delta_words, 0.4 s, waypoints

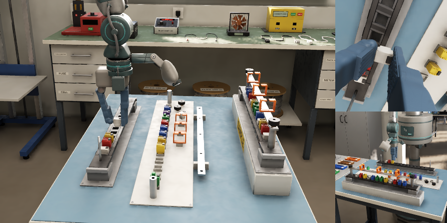R -124 414 953, 0 100 0, 100 0 3, 21. Base. Camera 504, 0 38 93, 100 -1 0

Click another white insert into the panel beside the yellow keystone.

R left 19 down 19 away 6 cw 5 close 21 B500500500
